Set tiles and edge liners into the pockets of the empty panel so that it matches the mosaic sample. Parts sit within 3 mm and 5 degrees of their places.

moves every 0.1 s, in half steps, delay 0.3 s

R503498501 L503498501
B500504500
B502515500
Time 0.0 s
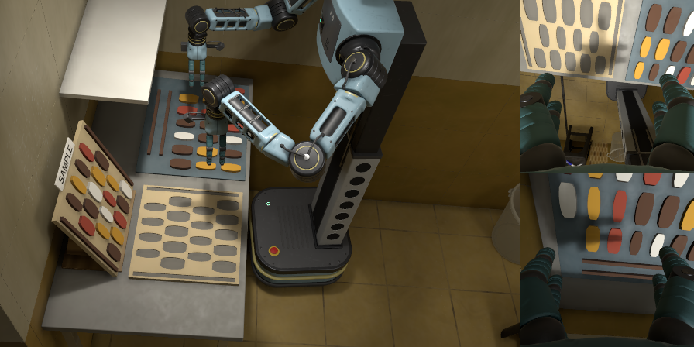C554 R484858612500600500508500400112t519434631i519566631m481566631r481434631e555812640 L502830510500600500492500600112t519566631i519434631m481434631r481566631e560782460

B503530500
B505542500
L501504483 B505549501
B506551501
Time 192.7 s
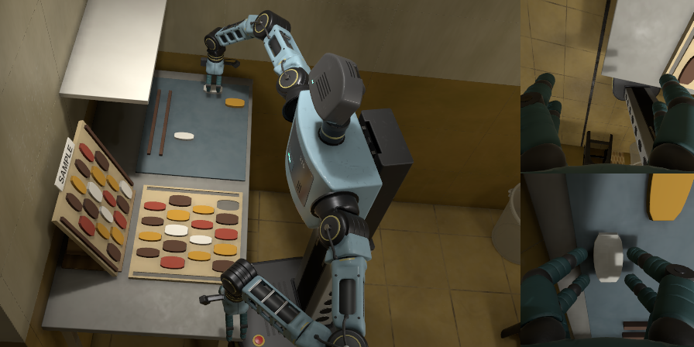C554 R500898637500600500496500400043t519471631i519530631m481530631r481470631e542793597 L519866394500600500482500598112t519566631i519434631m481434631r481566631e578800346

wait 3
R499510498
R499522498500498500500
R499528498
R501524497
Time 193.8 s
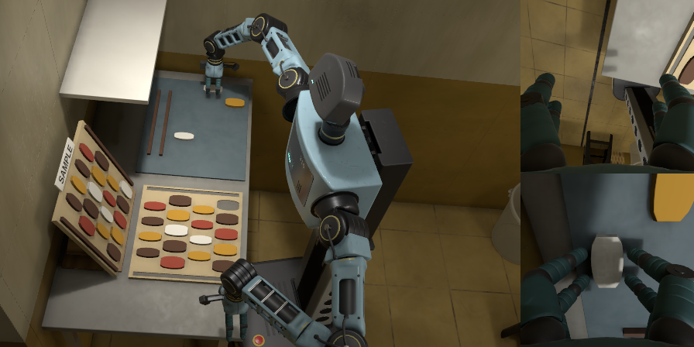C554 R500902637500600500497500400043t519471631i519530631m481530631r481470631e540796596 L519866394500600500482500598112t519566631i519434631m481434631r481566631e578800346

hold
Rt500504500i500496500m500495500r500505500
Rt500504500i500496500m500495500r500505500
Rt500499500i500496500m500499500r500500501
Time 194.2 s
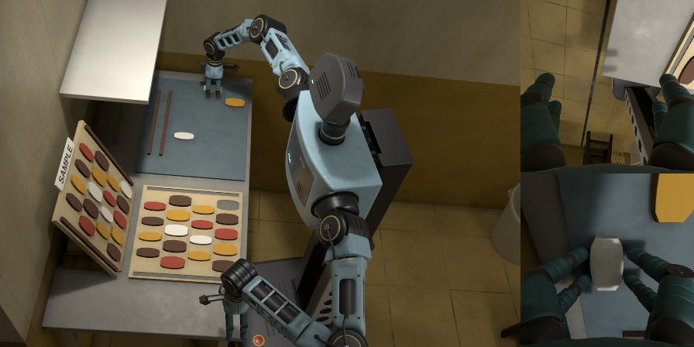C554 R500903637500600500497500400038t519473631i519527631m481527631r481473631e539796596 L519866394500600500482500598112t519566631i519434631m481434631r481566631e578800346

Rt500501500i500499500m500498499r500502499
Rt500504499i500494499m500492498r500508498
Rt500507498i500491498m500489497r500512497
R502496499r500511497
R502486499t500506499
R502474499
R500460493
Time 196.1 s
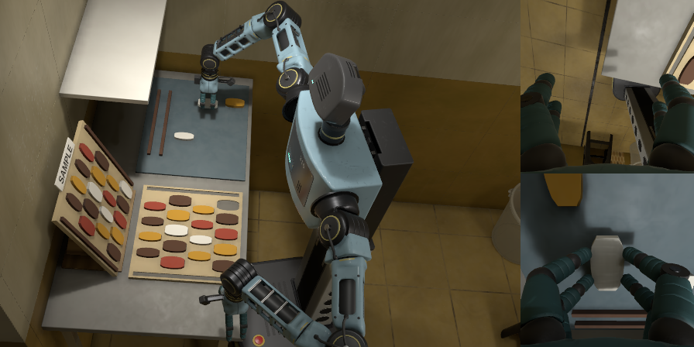C554 R495894604500600501497501400033t519476631i519525631m481524631r481475631e550785598 L519866394500600500482500598112t519566631i519434631m481434631r481566631e578800347

R510498366
R513498366
R517498366
R522498366
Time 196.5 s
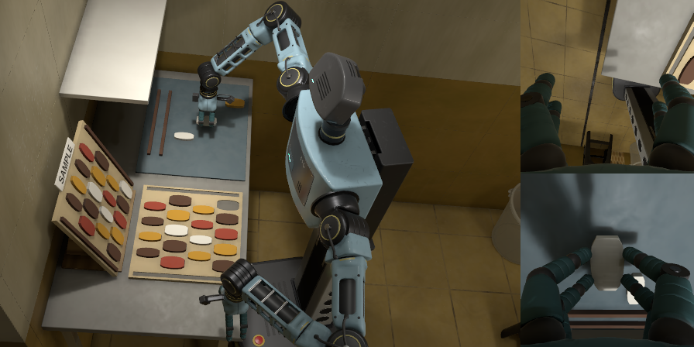C554 R496893583500600501497501400033t519476631i519525631m481524631r481476631e549786598 L519866394500600500482500598112t519566631i519434631m481434631r481566631e578800347

R526498365
R531498365
R533498366
R538498365
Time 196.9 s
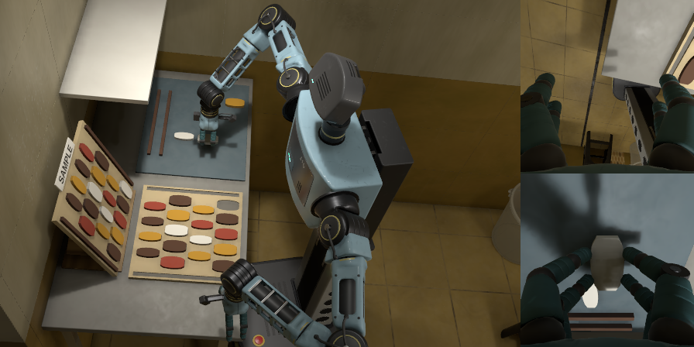C554 R498893561500600500497500400033t519476631i519525631m481524631r481476631e543790597 L519866394500600500482500598112t519566631i519434631m481434631r481566631e578800347

R541498366
R545500365e426560458
R548500366
R552504369
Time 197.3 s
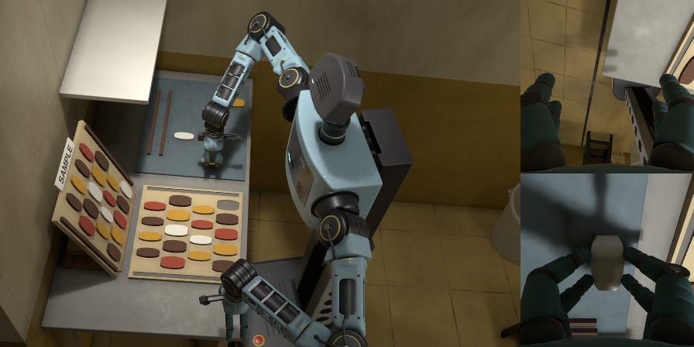C554 R504893539500600500497500400033t519476631i519525631m481524631r481476631e534798594 L519866394500600500482500598112t519566631i519434631m481434631r481566631e578800347

R553508375
R548516394
R538520416
R525522448
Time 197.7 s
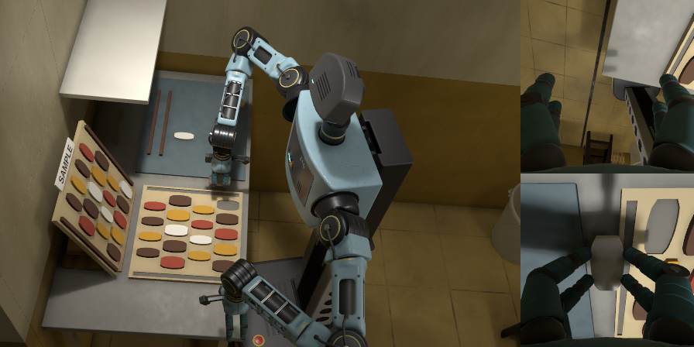C554 R511894518500600500497500400033t519476631i519525631m481524631r481476631e522809585 L519866394500600500482500598112t519566631i519434631m481434631r481566631e578800347

R514520473
R507514491i500491498r500509498
hold
R503502501
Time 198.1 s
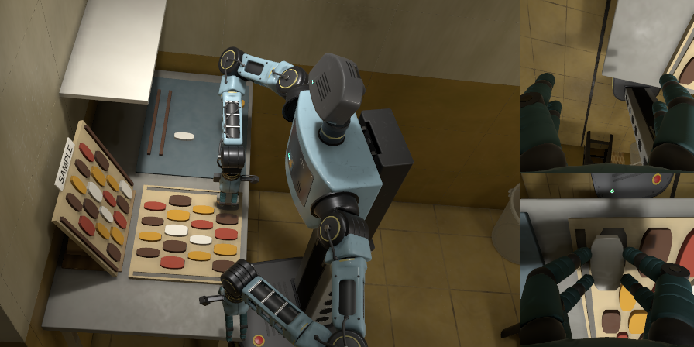C554 R517897505500600500497500400033t519476631i519525631m481524631r481476631e517817576 L519866394500600500482500598112t519566631i519434631m481434631r481566631e578800347

hold
hold
hold
hold
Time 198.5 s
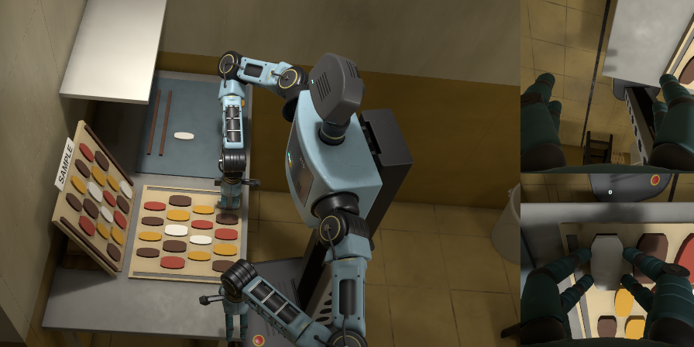C554 R517899504500600500497500400033t519476631i519525631m481524631r481475631e517818576 L519866394500600500482500598112t519566631i519434631m481434631r481566631e578800347

R501500502
R500500504
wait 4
R500508500500502500500
R500516500
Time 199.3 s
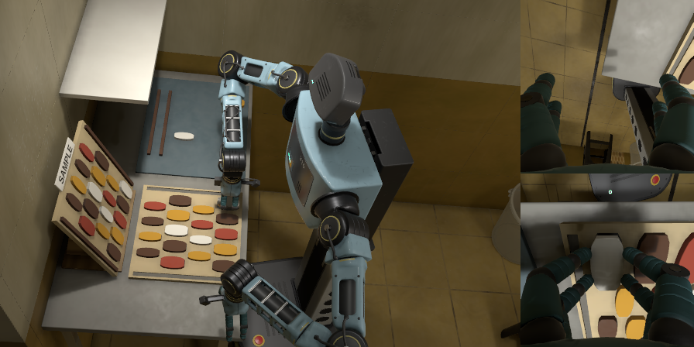C554 R517899505500600500497500400033t519476631i519525631m481524631r481475631e517817576 L519866394500600500482500598112t519566631i519434631m481434631r481566631e578800347

R500518500
R500516500t500504499i500493498m500493498r500507498
Rt500501500i500498500m500498500r500502500
R503506501t500499500i500501500m500501500r500499500
R503502501t500498500i500502500m500502500r500498500
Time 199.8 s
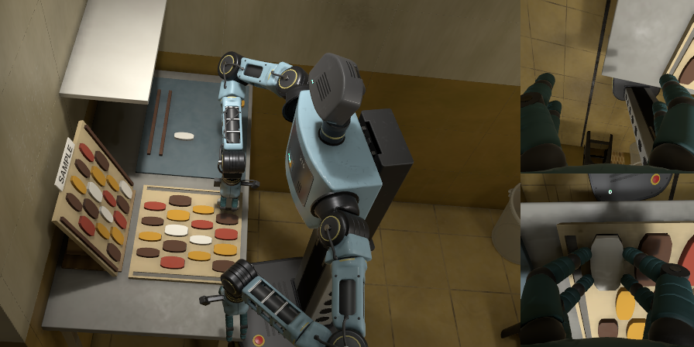C554 R517901504500600500496500400033t519476631i519525631m481524631r481475631e517819576 L519866394500600500482500598112t519566631i519434631m481434631r481566631e578800347

Ri500502500m500502500
Rt500499500
hold
R501490502r500499500
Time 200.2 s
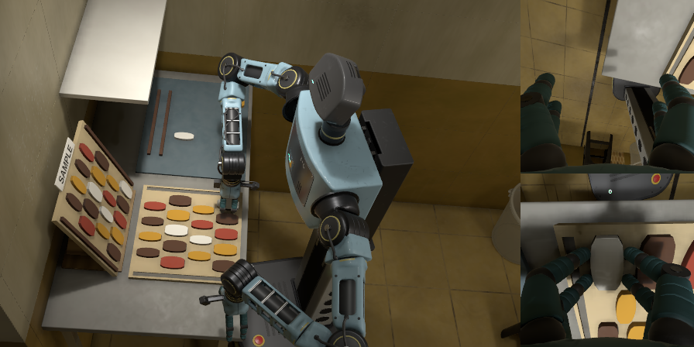C554 R517902504500600500496500400036t519474631i519526631m481526631r481473631e517819575 L519866394500600500482500598112t519566631i519434631m481434631r481566631e578800347

R501482502t500504500i500495500m500495500r500505500
R498470504500502500500
R492466510500506500500t500504500i500495500m500495500r500505500
R479468524500516500500t500504500i500495500m500495500r500505500
R467474538500528500500t500504500i500495500m500495500r500505500
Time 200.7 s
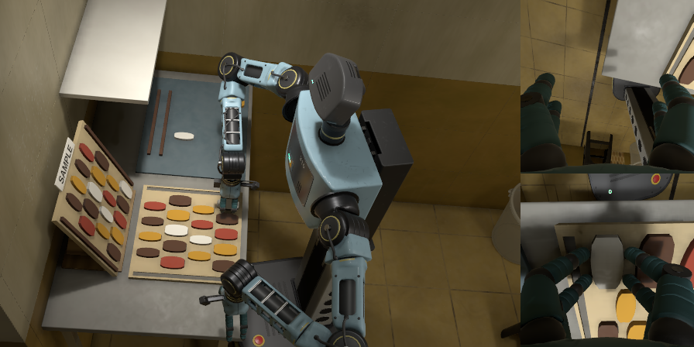C554 R517901504500600500496500400034t519475631i519525631m481525631r481475631e517818576 L519866394500600500482500598112t519566631i519434631m481434631r481566631e578800347

R454484551500538500500t500504500
R444492562500544500500i500495499m500495499r500505499
R438498568501548502500i500499500m500499500r500501500
R436500569501550502500t500503500i500495499m500495499r500505499
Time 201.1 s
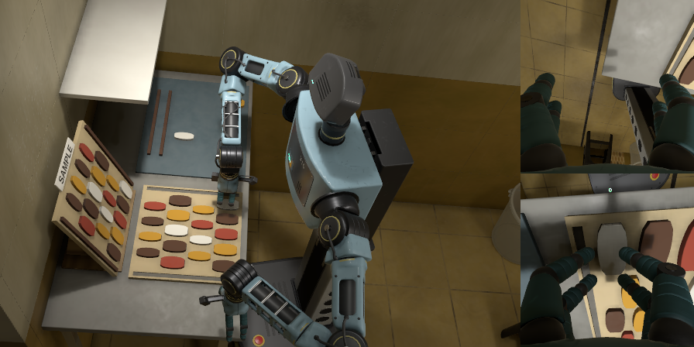C554 R513896508500600500486500401023t519480631i519519631m481519631r481481631e519813581 L519866394500600500482500598112t519566631i519434631m481434631r481566631e578800347

R435498570501550502500t500501500i500501500m500501500r500499500
R436498571500550500500
R435498570500550500500
R436500571500552500500e511472514
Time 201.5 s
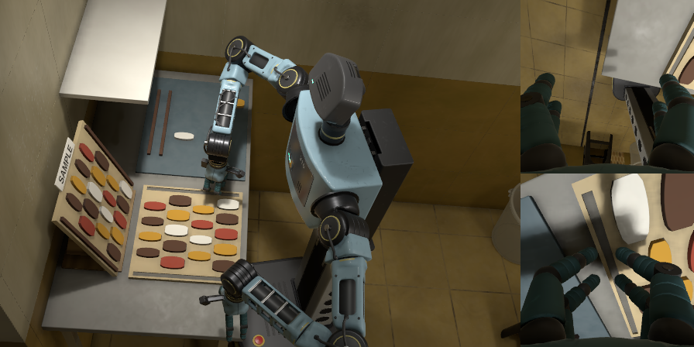C554 R503895519500600500461500408016t519483631i519516631m481516631r481484631e523808586 L519866394500600500482500598112t519566631i519434631m481434631r481566631e578800347

R435500570501552502500
R435498570501552502500
R435498570501550502500
R436498569500550500500
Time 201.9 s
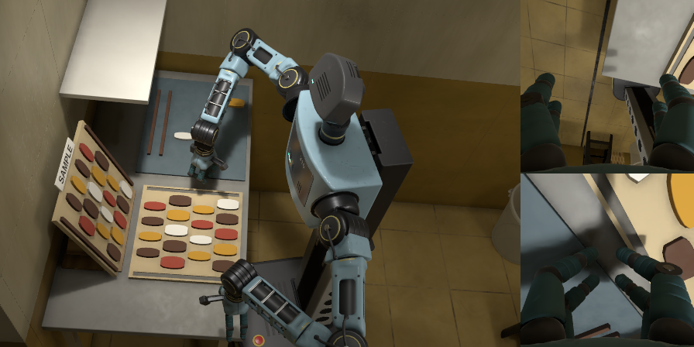C554 R492895530501600500436500423018t519483631i519518631m481518631r481482631e526804589 L519866394500600500482500598112t519566631i519434631m481434631r481566631e578799347

R437498570500550500500
R436498571501550502500
R436498571501550502500
R435498570501550502500
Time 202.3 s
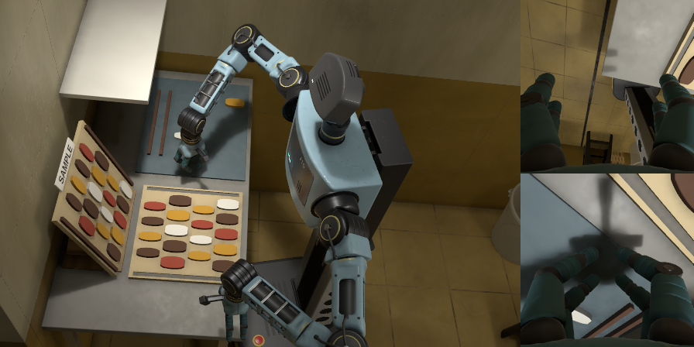C554 R481895541501600500417500444018t519483631i519518631m481518631r481482631e526802589 L519866394500600500482500598112t519566631i519434631m481434631r481566631e578799347

R436498569501550502500
R436500569501550502500
R439500565501548502500
R446500561501544502500
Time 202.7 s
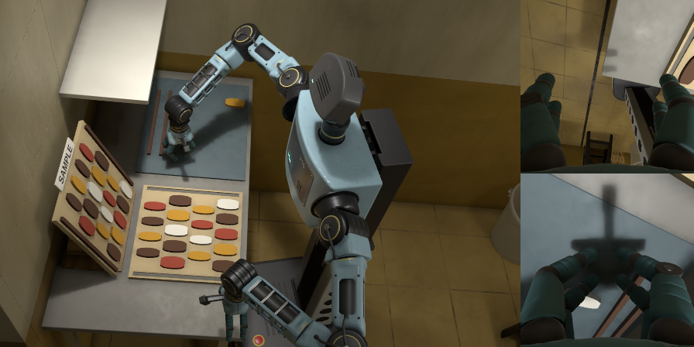C554 R471895552501600500405501469019t519483631i519518631m481518631r481482631e525802589 L519866394500600500482500598112t519566631i519434631m481434631r481566631e578799347

R458500546501534502500
R473500533501524502500
R485500518501514502500
hold
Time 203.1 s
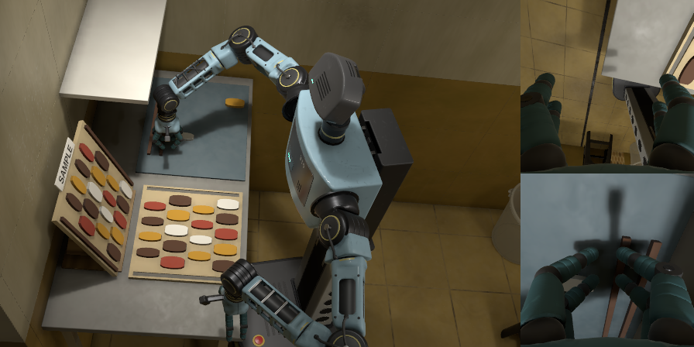C554 R461895562501600500400500495019t519483631i519518631m481518631r481482631e523804587 L519866394500600500482500598112t519566631i519434631m481434631r481566631e578799347

hold
hold
hold
R504500526
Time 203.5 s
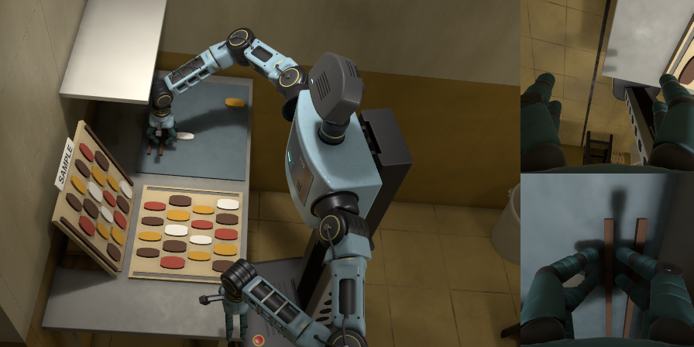C554 R458896566500600500400500503019t519483631i519518631m481518631r481482631e522804586 L519866394500600500482500598112t519566631i519434631m481434631r481566631e578799347

R504502554
R506506583
R506510599
R506518604
R508522598
